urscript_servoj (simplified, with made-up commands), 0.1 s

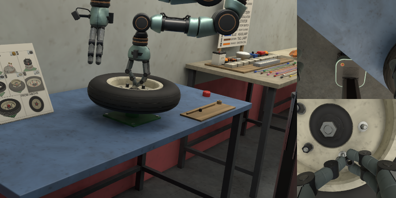R joints 17 -2 74 -2 -91 -159, 510 -220 167, 0 0 -100, -93 35 1, 0, tips 0 -8 145, 12 8 147, -12 10 146. L joints 49 -15 46 -10 -96 101, 638 91 314, 0 0 -100, 0 -100 0, 126, tips 0 75 145, 12 -74 147, -12 -74 147. Torso joints 939. Base. Camera 506 1303 528, -3 -96 -27, -100 1 9
right: servoj([0.2951, -0.0399, 1.2839, -0.0367, -1.5806, -2.7677])
right: rq_move(255)
right: set_thumb([0.000, -0.008, 0.145])
right: set_index([0.012, 0.008, 0.147])
right: set_middle([-0.012, 0.010, 0.146])
left: servoj([0.8575, -0.2645, 0.7986, -0.1740, -1.6708, 1.7560])
left: rq_move(0)
left: set_thumb([0.000, 0.075, 0.145])
left: set_index([0.012, -0.074, 0.147])
left: set_middle([-0.012, -0.074, 0.147])
set_torso([0.939])
set_base([0.000, 0.000, 0.0000])

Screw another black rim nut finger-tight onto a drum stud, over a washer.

right: servoj([0.3317, -0.0477, 1.2163, -0.0427, -1.5419, -2.8497])
right: set_thumb([0.000, 0.001, 0.141])
right: set_index([0.012, -0.002, 0.143])
right: set_middle([-0.012, 0.002, 0.143])
left: servoj([0.8534, -0.2657, 0.8071, -0.1755, -1.6754, 1.7554])
set_base([0.000, 0.000, -0.0001])
